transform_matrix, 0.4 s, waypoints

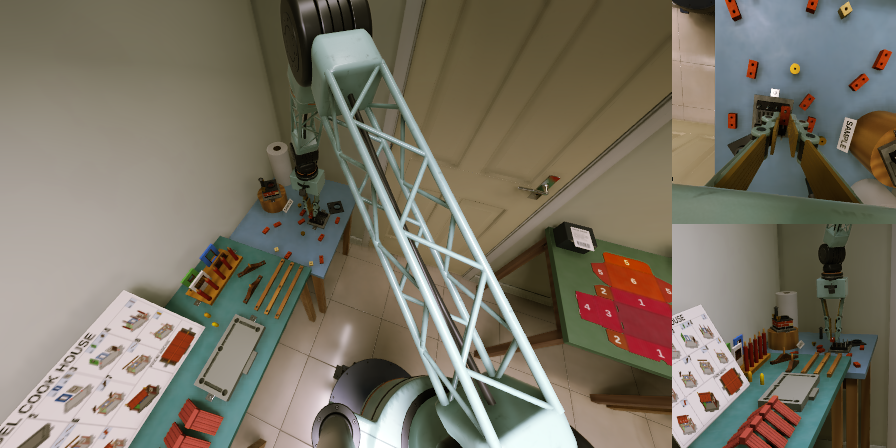R 649 583 69, 0 0 -100, 0 100 0, 16. Camera 47 235 944, 53 20 -82, 35 -94 0
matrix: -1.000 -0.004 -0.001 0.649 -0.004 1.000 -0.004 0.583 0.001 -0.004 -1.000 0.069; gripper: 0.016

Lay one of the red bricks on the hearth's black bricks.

matrix: -1.000 -0.007 0.000 0.649 -0.007 1.000 0.003 0.583 0.000 0.003 -1.000 0.047; gripper: 0.009
